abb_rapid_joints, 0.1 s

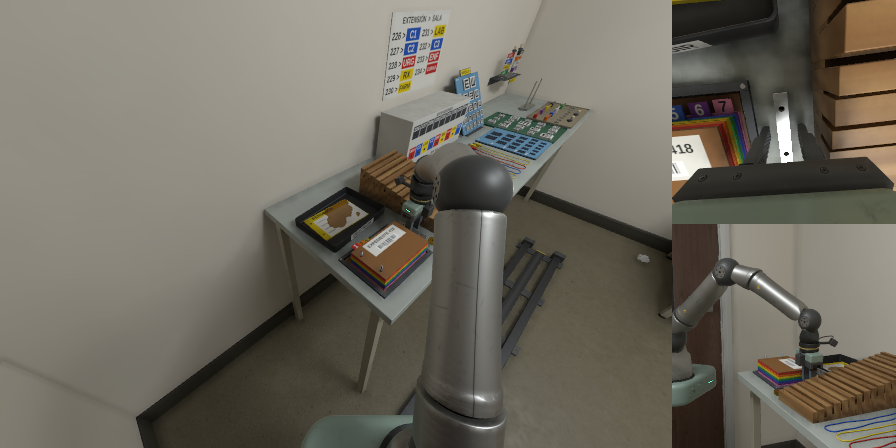R joints 8 40 -3 80 2 60 -54, 635 -107 14, 0 0 -100, 68 -74 0, 38. Torso joints 370. Base. Head 0 42. Camera 16 150 588, 74 0 -67, 0 -100 0
MoveAbsJ [7.9,40.3,-3.4,80.0,2.3,59.8,-54.2], vmax, fine, tool0;
g_MoveTo 38.0;
Set_torso [369.7];
Set_base [0.0,0.0,0.0];
Set_head [-0.1,41.9];

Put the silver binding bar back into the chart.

MoveAbsJ [8.0,40.3,-3.3,80.0,2.2,59.8,-54.5], vmax, fine, tool0;
Set_base [-0.1,0.0,0.0];
